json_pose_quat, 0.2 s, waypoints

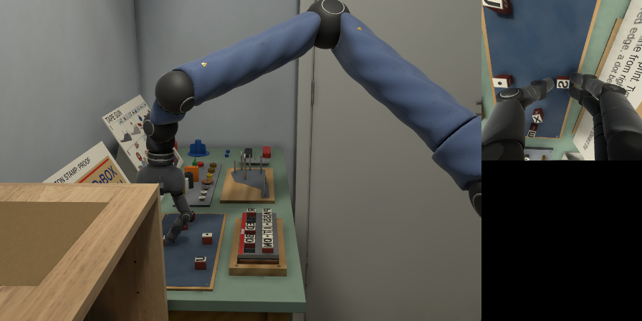R 722 -621 39, 6 -2 -100, 96 -26 6, 27, tips 0 -26 177, 15 24 178, -15 23 178. Base. Camera 875 383 523, -32 -90 -29, -94 34 -1
{"arm": {"position": [0.722, -0.621, 0.039], "rotation": [0.024, 0.794, 0.607, 0.018], "gripper": 0.027, "thumb": [0.000, -0.026, 0.177], "index": [0.015, 0.024, 0.178], "middle": [-0.015, 0.023, 0.178]}, "base": [0.000, 0.000, 0.000]}

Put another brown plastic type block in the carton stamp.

{"arm": {"gripper": 0.019, "thumb": [0.000, -0.021, 0.177], "index": [0.015, 0.020, 0.178], "middle": [-0.015, 0.019, 0.178]}, "base": [0.000, 0.001, 0.000]}
